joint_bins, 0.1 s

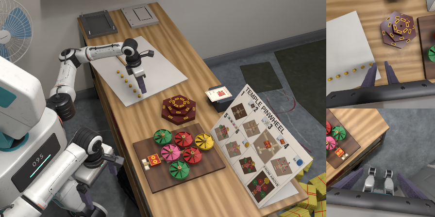R joints 121 7 -87 86 -60 98 -98, 371 32 237, 0 0 -100, 0 -100 0, 128. L joints 93 125 -75 110 90 -99 31, 190 629 115, 12 11 -99, 74 -68 1, 30. Torso joints 258. Base. Camera 782 -336 1160, -31 62 -73, 90 44 0

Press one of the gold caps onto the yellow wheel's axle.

128 128 128 128 128 128 128 255 119 131 123 119 132 135 117 60 128 128 128 128
